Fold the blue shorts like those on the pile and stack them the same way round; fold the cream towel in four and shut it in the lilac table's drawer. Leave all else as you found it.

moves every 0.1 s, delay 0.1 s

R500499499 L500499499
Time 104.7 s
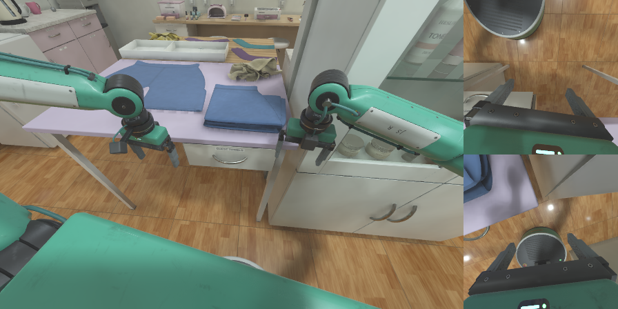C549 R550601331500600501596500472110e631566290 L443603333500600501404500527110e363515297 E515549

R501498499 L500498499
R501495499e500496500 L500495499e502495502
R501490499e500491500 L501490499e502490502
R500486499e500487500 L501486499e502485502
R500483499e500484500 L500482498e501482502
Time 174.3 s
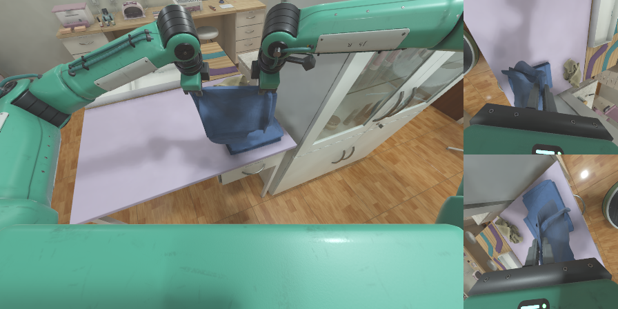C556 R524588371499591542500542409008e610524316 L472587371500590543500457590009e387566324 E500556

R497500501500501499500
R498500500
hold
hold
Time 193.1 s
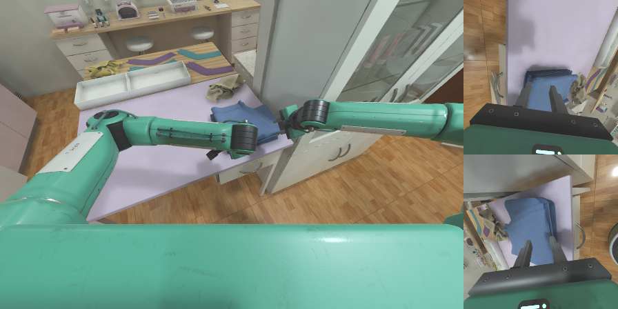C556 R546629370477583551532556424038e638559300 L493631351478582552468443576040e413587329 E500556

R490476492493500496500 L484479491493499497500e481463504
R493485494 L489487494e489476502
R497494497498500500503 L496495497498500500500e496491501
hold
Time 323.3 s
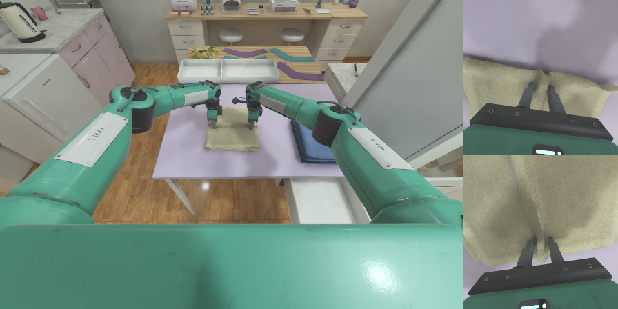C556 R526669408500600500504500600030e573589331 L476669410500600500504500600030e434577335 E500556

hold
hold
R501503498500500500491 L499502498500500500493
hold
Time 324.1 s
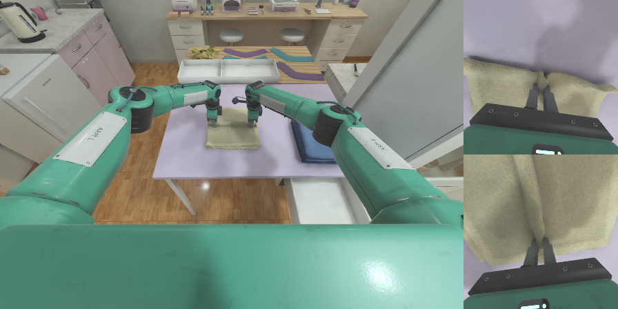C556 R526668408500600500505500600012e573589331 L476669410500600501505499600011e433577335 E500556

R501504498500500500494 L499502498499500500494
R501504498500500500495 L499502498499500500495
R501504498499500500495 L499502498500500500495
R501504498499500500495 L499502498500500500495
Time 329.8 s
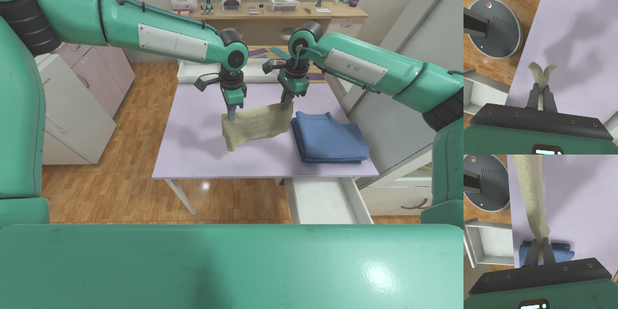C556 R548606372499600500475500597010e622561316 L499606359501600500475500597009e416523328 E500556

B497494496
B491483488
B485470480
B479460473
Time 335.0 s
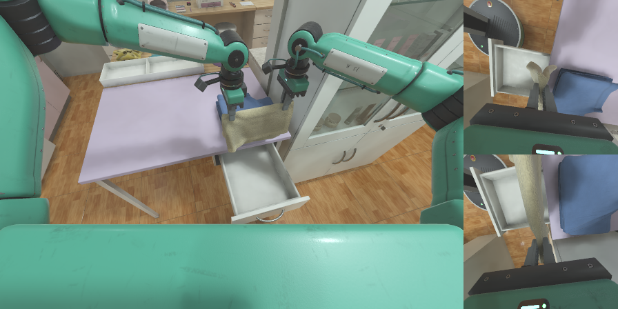C556 R548606372500600500474500597010e622561316 L499606359501600500473500596009e416522328 E500556

hold
R500502497501500500500 L499502497501501500500
R500506496503500501500 L500506496503501500500
R501511493505500501500 L500511494505500501500
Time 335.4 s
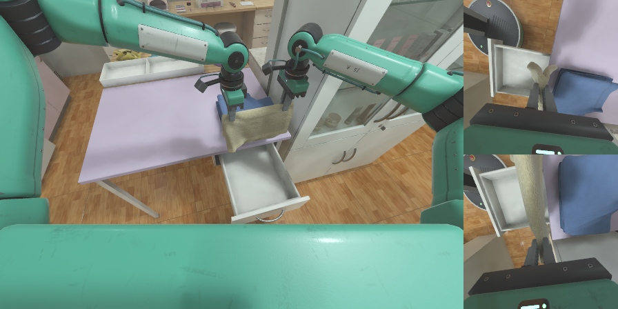C556 R548608371499600502474498597010e623561315 L500607358501600502474499597009e416523328 E500556

R502516491506500501500 L501516492506500502500
R502521489507501502500 L501521489508501503500
R502524489509501503500 L501525488509501503500e514499502
R502527487510500503500 L502527487510501502500e518500503
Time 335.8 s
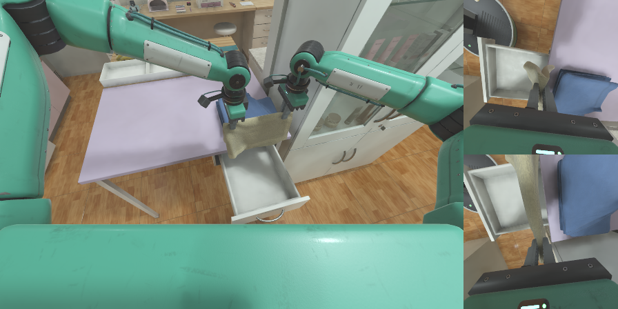C556 R549617367496599512475487596010e629566310 L500617355497599512474487596009e420522328 E500556

R502528486511500503500 L502528487511500503500e521501504
R502529486512500503500 L502529487512500503500e524502504
R502529486511500503500 L502529487512501503500
R502527487510500503500 L502527487511501503500
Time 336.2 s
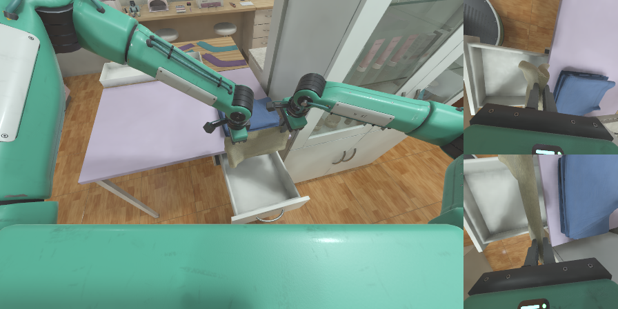C556 R550630362492596528476471593010e635573302 L502630350493596528476471593009e430523330 E500556

R502525488510500502500 L501525488510500503500
R502522489509500502500 L500521489509500502500
R501518490507500502500 L500517491508500502500
R500512493505500501500 L500512493505500501500
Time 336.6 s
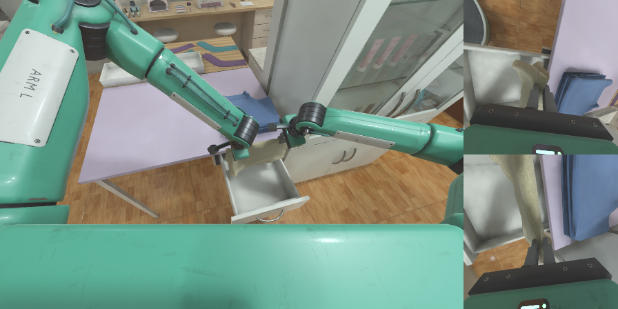C556 R551640358489591539477459588010e639578295 L503640346490591540477459588009e440528332 E500556

R500508496504500500500 L500508495503500501500e512504501
R499503498 L499503497502500501500
L499500499
hold
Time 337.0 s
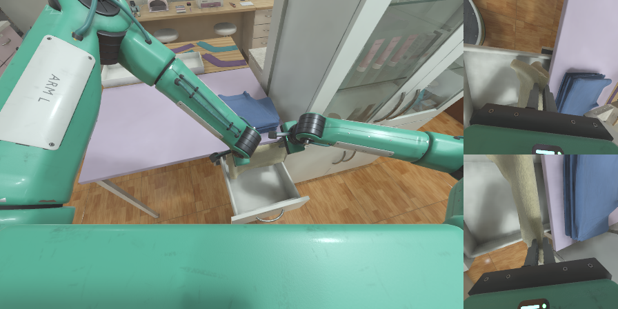C556 R551642357488590542477456587010e640580294 L503642344489590542478456587009e443529332 E500556

L499499499501500500500
hold
hold
hold
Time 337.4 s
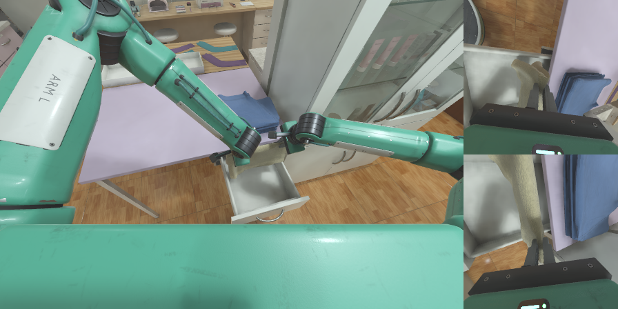C556 R551642357489590542477456587010e640580294 L503642344489590543478456587009e443529332 E500556

hold
L498499499
L497499499
hold
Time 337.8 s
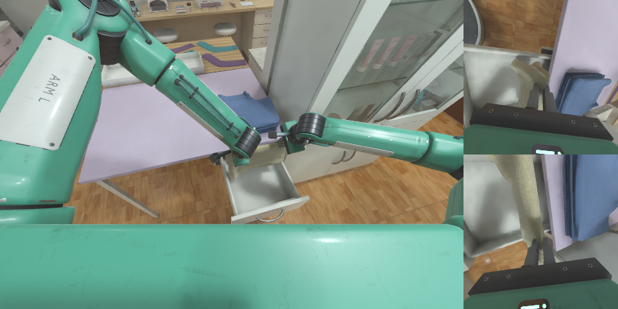C556 R551642357489590542477456587010e640580294 L503642344489590543478456587009e443529332 E500556

hold
hold
hold
hold
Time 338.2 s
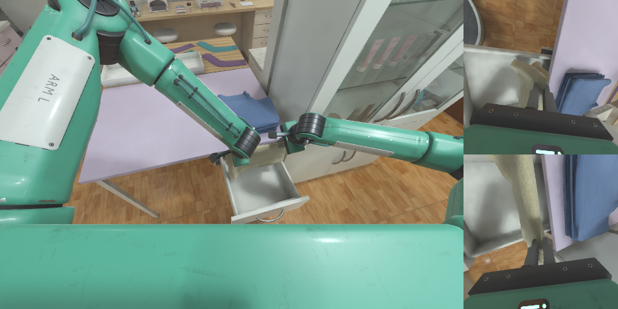C556 R551642357488590542477456587010e640580294 L503642344489590543478456587009e443529332 E500556

hold
hold
hold
hold
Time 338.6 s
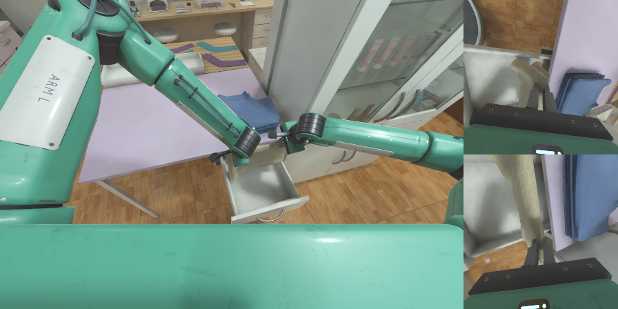C556 R551642357488590542477456587010e640580294 L503642344489590543478456587009e443529332 E500556

R499504500 L498503499
R499509500e498502502 L498509500
R498514501e497504503 L498514501e496521506
R498516501e496507503 L498517501e490529508
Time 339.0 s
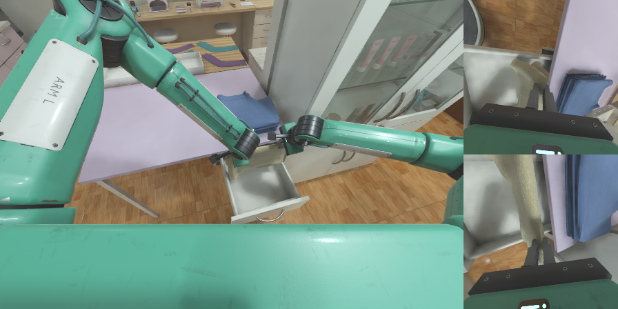C556 R551646357488590542477456587010e639581295 L502646345489590543478456587009e442533333 E500556

R497516500 L497516500e491527506
R498512501 L498512501e491523505
R498511506501500500500 L498511505e491523504
R497512511 L496513511502500500500e492521503
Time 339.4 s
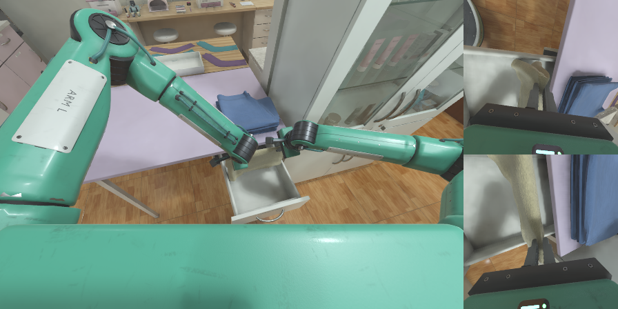C556 R550653359488590542477456587010e638584295 L502652346489590542477456587009e438544336 E500556

R496514514501500500500 L496514514e489522503
R496513515502500500500 L496513514e488526502
R496513514 L496513514502500501500e492523501
R495513513 L496513514
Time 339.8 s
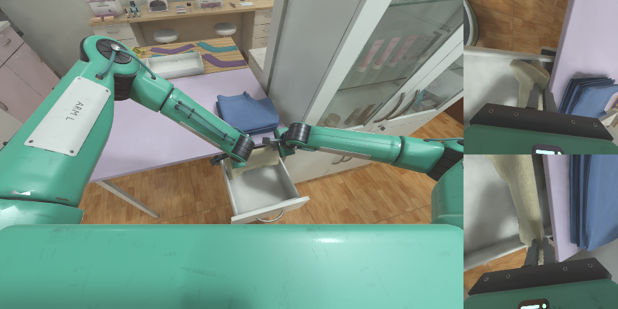C556 R549658365488589543477455586010e634587298 L500658353488589544478455586009e434552336 E500556

R496511515502500501500e490505507 L496511515502500500500e494517500
R496512515e494502504 L496512514502500500500e489523500
R495512514 L495513514
R495511514501500500500 L495512514502500500500
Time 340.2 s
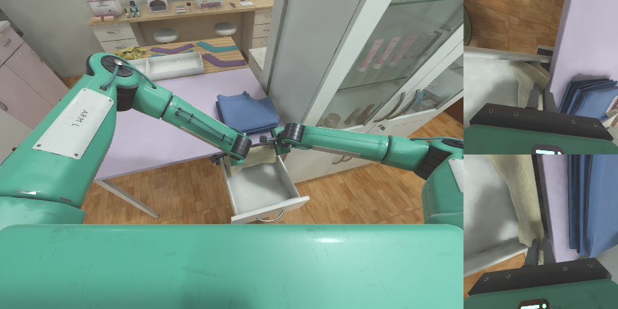C556 R547665372487589545478454586010e630590301 L499665359488589545478453586009e431561336 E500556

R497506509 L497506509
R499502502501500500500
hold
R499498498
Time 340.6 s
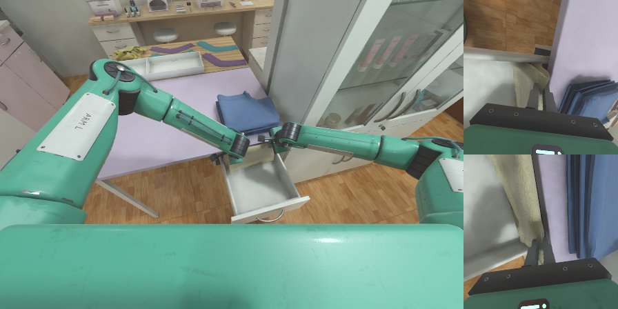C556 R546667374487588545478453585010e629591302 L498666362488588546478453585009e430562336 E500556

L499499499
hold
hold
L499499499
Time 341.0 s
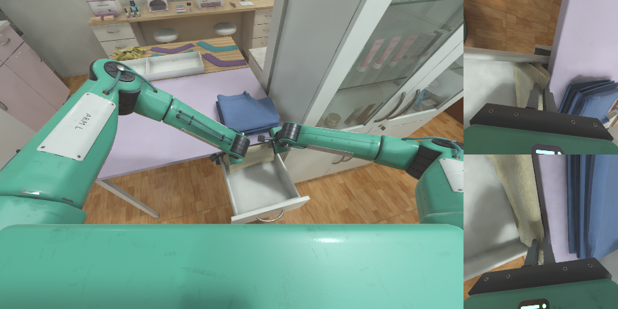C556 R546667374487588545478453585010e629591302 L498666362488588546478453585009e431562336 E500556

hold
hold
hold
hold
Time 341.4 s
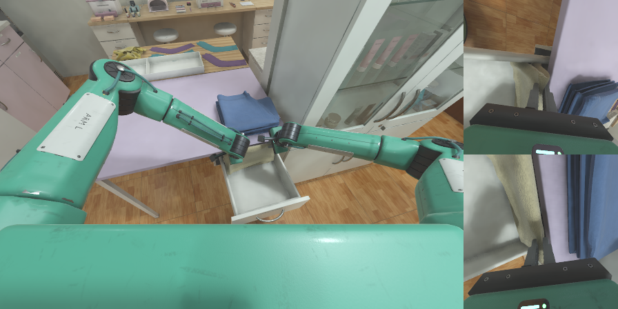C556 R546667374487588545478453585010e629591302 L498666362488588546478453585009e431562336 E500556

hold
hold
hold
hold
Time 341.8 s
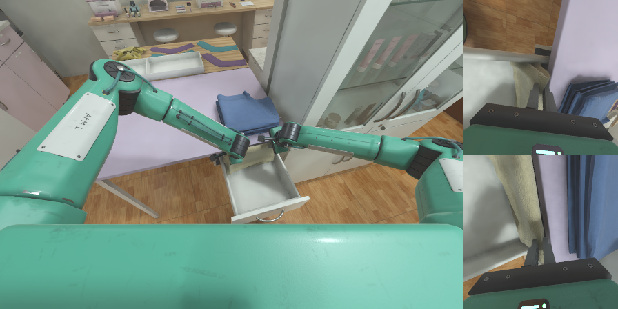C556 R546667374487588545478453585010e629591302 L498666362488588546478453585009e431562336 E500556

hold
hold
hold
R499502499 L499506499
R499505498 L499512498
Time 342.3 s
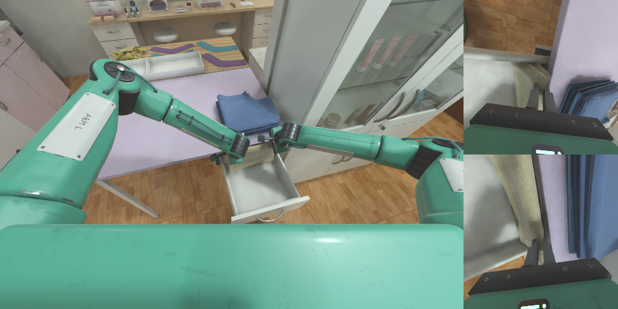C556 R546667374487588545478453585010e629592302 L498667362488588546478453585009e431563336 E500556

R499506496 L499514496
R499505494 L499511494e496518498
R501503488 L501508488500500500500e492522497
R503501482499500499500 L503504483499500499500e496515498
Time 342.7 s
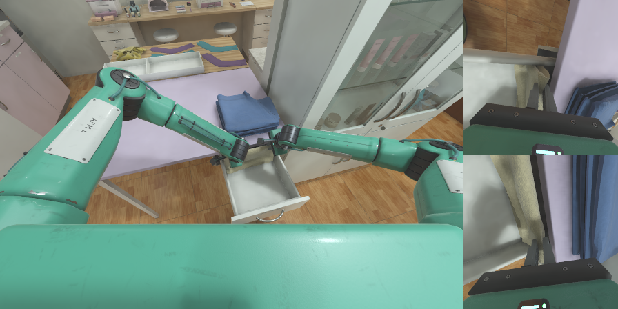C556 R546670373487588545478453585010e629593301 L498673360488588545478453585009e429571335 E500556

R505500477497500499500 L504501478498500499500e499507499
R506500475496500499500 L505499476497500499500e502502500
R506501475495500499500 L505499475496500499500
R506501475495500498500 L505500475495500499500
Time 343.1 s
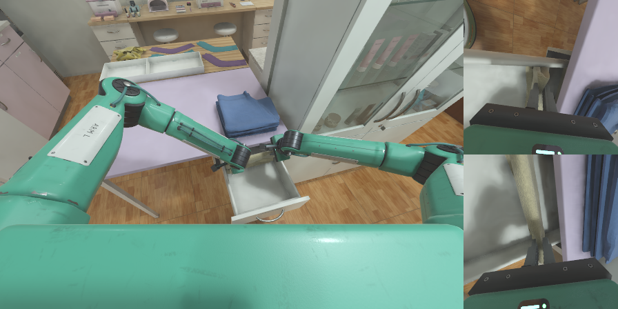C556 R549670363488590541477457587010e633592297 L501673351490590542477457587009e430572335 E500556

R506502476496500498500e506496495 L505500476495500499500
R505504478496500499500 L505501478496500499500
R503502487 L503501486497500500500
hold
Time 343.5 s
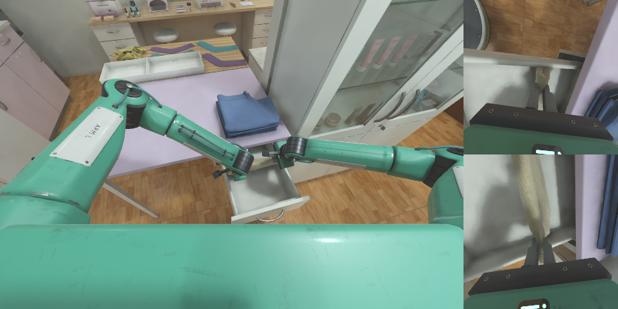C556 R551672354490593536477463590010e636591295 L503674342491593536477463590009e431574335 E500556

R499499499 L499499499
hold
L499499499500500499500
hold
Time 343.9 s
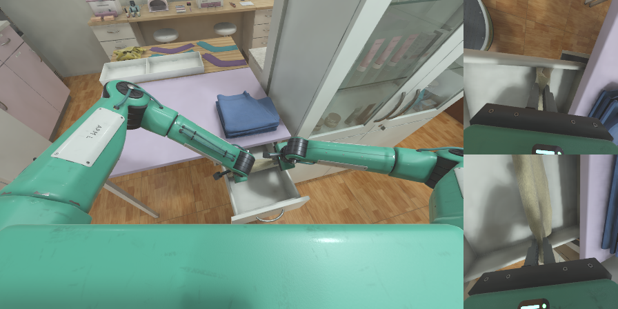C556 R551672354490593535476463590010e635591294 L503674341490593535477463590009e431574335 E500556

R499498499499500499500
hold
L499499499
hold
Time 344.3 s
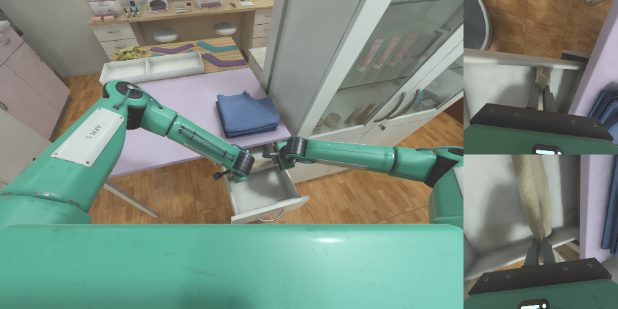C556 R551672354491593535476464590010e635591295 L503674341491593535476463590009e431574335 E500556

hold
R502508490498500500500 L502505490498500499500
R505516480496501499500 L504513480495500499500
R506520476495500498500 L506517476494500499500
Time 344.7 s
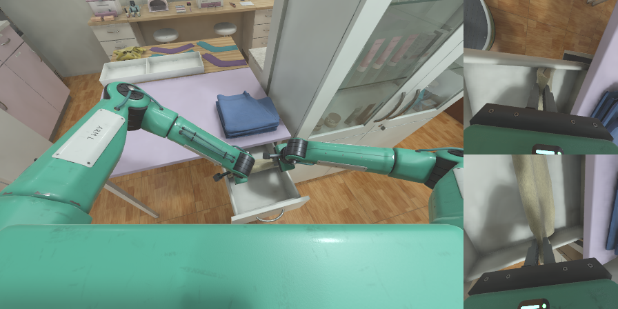C556 R552675350491594532477467591010e636592293 L504677337492594532476466591009e431577334 E500556

R506520476494500498500 L506518477493500498500e506514497
R507522477493500498500 L506520477492500498500
R506524477492500498500 L506522477492500498500
R505526477491500498500e496507501 L505524477491500497500
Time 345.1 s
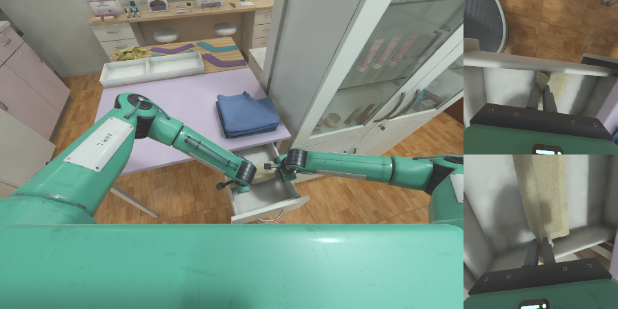C556 R555686340493597523476476594010e636596291 L507686328494597523475476594009e434584333 E500556

R505526478491500497500e494507503 L505525478491500497500
R504523481492500497500e494507503 L504523482492500498500
R504519485493500498500 L503519484493500498500
R503513489495500499500 L502514489495500498500
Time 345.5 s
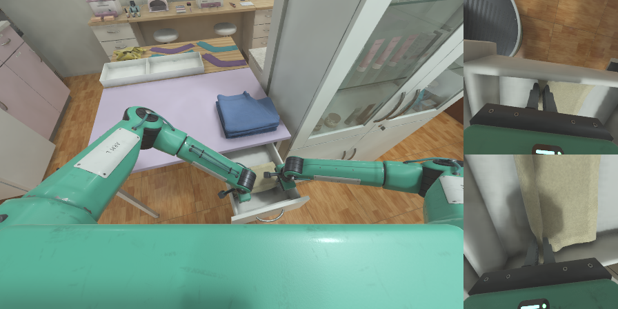C556 R557696332497599511475489596010e634599292 L509696320497599511475488596009e434592330 E500556

R501508493497500499500 L501509493497500499500
R500504496 L500504496
hold
hold
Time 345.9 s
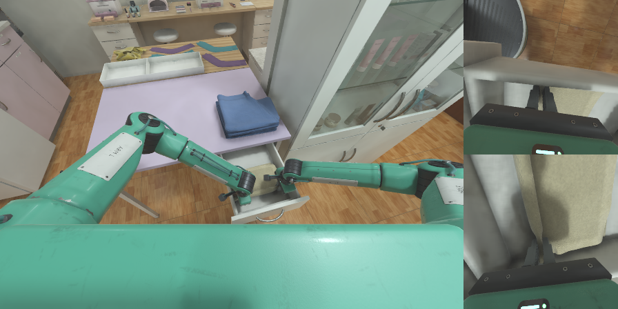C556 R558699331497600509475491596010e633600292 L510699319497600509475490596009e435595330 E500556

hold
R499499499500500500514 L499499499500500500515
hold
hold
hold
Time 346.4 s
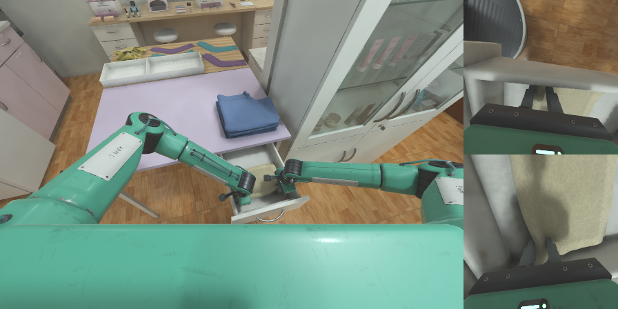C556 R558699331497600509475491596024e633600292 L510699319497600509475490596024e435594330 E500556

R499498499498500499510 L499498498498500499510
R500497496495500498500 L500497495494500498500
R501495492492500498506 L501495492491500497506
R502493489489500498500 L502493490489500497500
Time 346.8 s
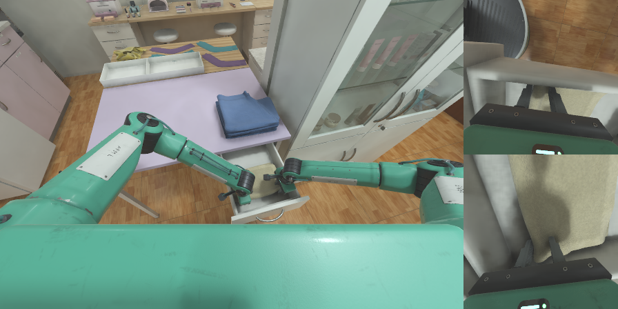C556 R558698330499600503475496597040e633599293 L510698317499600504475496597040e432594330 E500556

R503490488489500497500 L502491488489500497500
R503488487490500497500 L503489486490500498500
R502483488 L503483487e498492503
R502474490501500500500 L501474491501500500500e500484506
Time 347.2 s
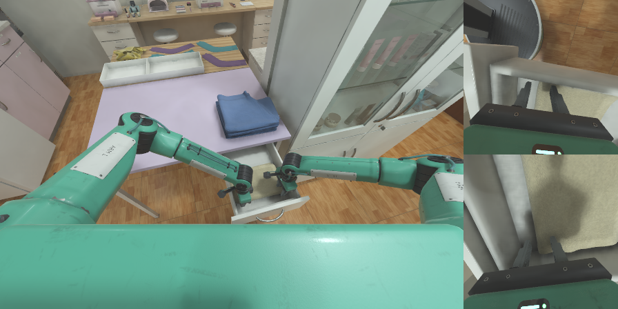C556 R559694325502599488475512596040e633597294 L512694312503599489475512596040e430593330 E500556

R501465495505500501505e514481494 L500468494506500501500e501479507
R500458501506500501500e513479495 L499465497507500502500e502477508
R498455506506500501503e512480496 L499465499507501502500e504477507
R498456509505501501500e510481497 L499468499507501502500e505478507
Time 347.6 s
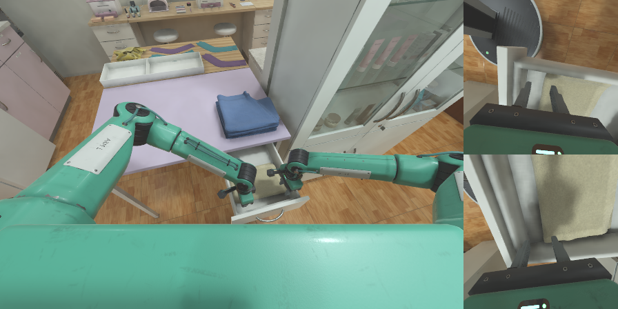C556 R560679324501600496475504597048e639589291 L512680311501600496475504597040e431584333 E500556

R499458512504502501504e508482499 L499472498508502502497
R500459514502502501500e505483501 L500475497509503502500
R501460518500503500504e502483505 L501477495509505502495
R502462523500504500500 L501479494509506501500
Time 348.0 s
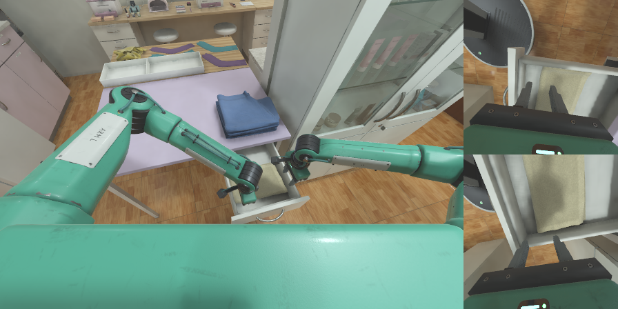C556 R560660330499600500478499597056e642581291 L512668310498600509479491597034e435575335 E500556

R502464528500504500504 L502481492510507501496
R503466531500504500500 L503483491510507502500
R503474525500503500500 L503488492508505502500
R501487512
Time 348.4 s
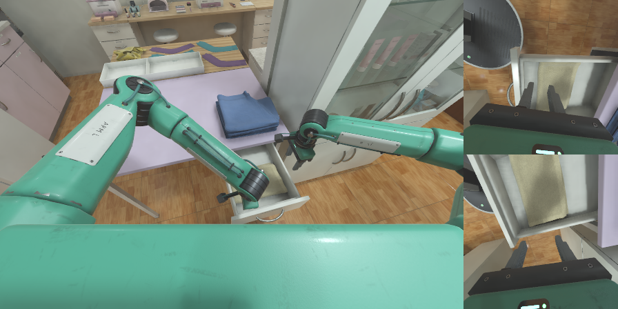C556 R562646342499600500484499599060e641576295 L513661306497597523489477597030e442570336 E500556

L499499498
R499499499
hold
L508500493503501500492
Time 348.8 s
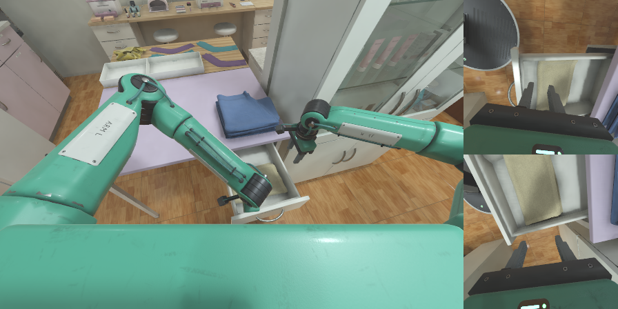C556 R562644344499600500484500599060e640575295 L513660306497597525490475596030e443570336 E500556

R499499499 L522500481508502500500
L531502473512502501483
L532504473513502501500e553523485
L529507476513503500478e539536482
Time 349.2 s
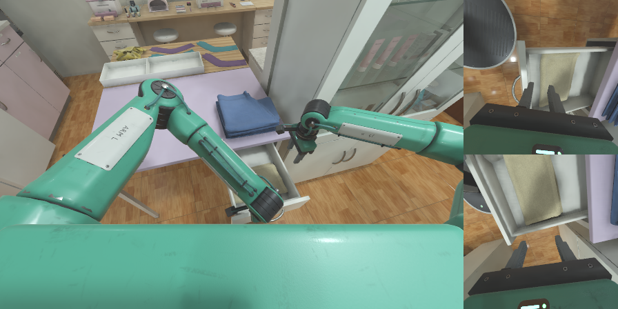C556 R562644344499600500484500599060e640575295 L523661298497593537492463593020e462576331 E500556

L524509481513503500500e528544480
L516507487510502500500e514545481
L507503493e493543486
L501500498e480542488
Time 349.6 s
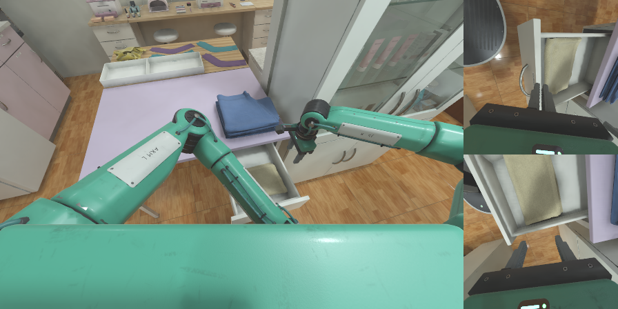C556 R562644344499600500484500599060e640575295 L532664291498586551496449586006e468595324 E500556

L499499499e478542486
Le479541484
L500499499e481539481
Le483537479
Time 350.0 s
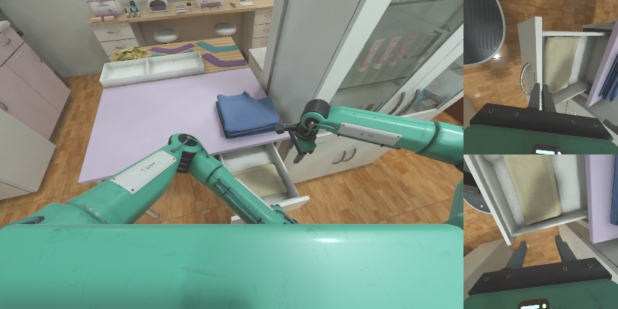C556 R562644344499600500484500599060e640575295 L532664291497586550496449586006e459613317 E500556

L500499499e484535477
Le485534474
Le487532473
L499499499501500499494e489530472
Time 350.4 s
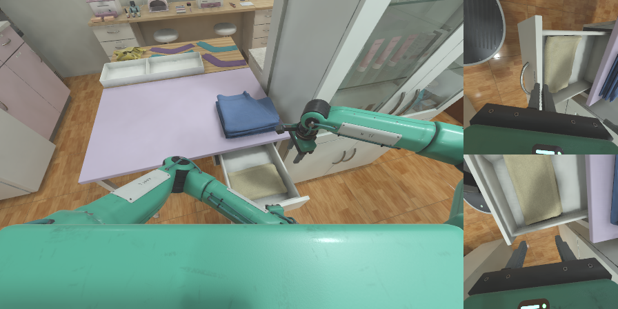C556 R562644344499600500484500599060e640575295 L532665291497586550496450586006e453628306 E500556

L504504497505501499500e498520479
L510511494509502500500
L513522494511503500500
L512531495512504500500
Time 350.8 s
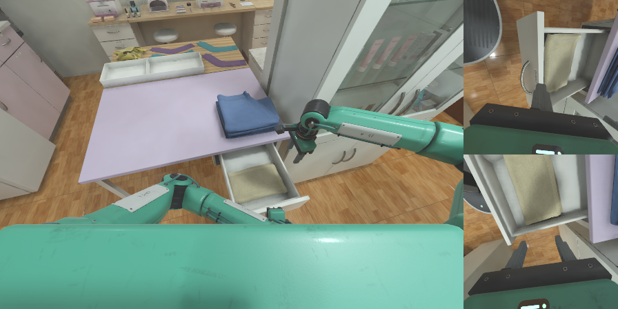C556 R562644344499600500484500599060e640575295 L535668290498582558498442582000e455633299 E500556

L506534500509504500500
L501533506506503500500
L498523507
hold
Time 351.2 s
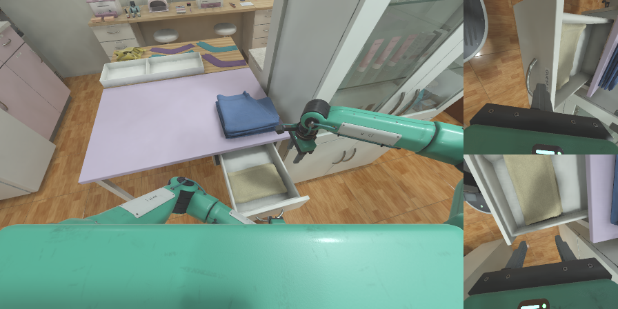C556 R562644344499600500484500599060e640575295 L538683291501574567502433574000e456635297 E500556

hold
hold
L498499504
L497500510
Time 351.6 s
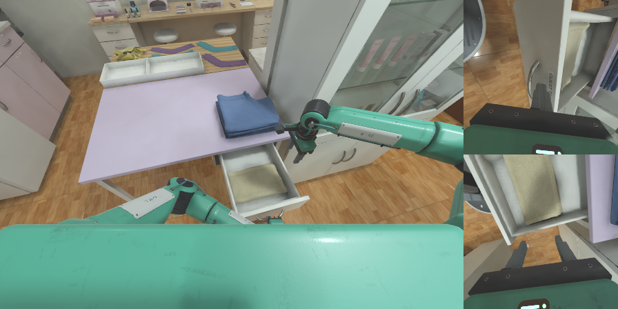C556 R562644344499600500484500599060e640575295 L538684292501574567502433574000e455635298 E500556

L495500516
L494499520e491492512
L492499527e489490515
L490499535e485489516
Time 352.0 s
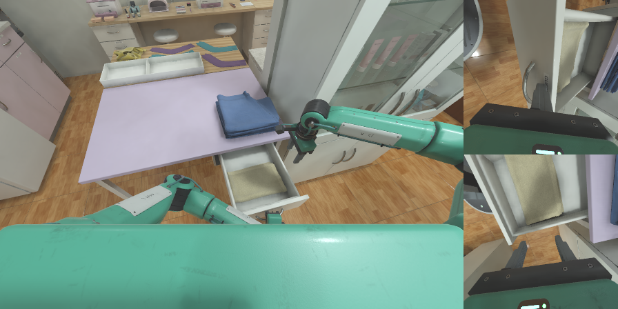C556 R562644344499600500484499599060e640576296 L536684299501575566502434575000e451632302 E500556

L489499540e483488516
L488499543e483486517
L488499545e482485517
L487499548e482485516
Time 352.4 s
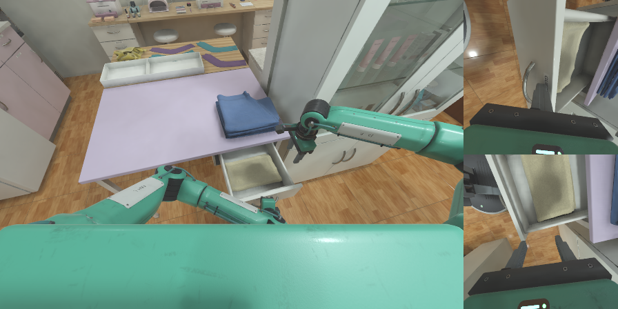C556 R562644344499600500484500599060e640575296 L532684314501575566501434575000e444627309 E500556

L487499549e482485515
L487499549e484485514
L487499549e485485513
L487499549e487486512
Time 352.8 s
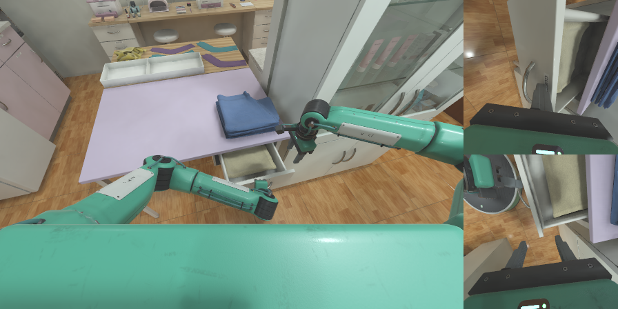C556 R562644344499600500484500599060e640575296 L527684334501575566501434575000e437621314 E500556

L488499547e489487511
L489499545e491488509
L490499541e493489508
L490499538e494490507
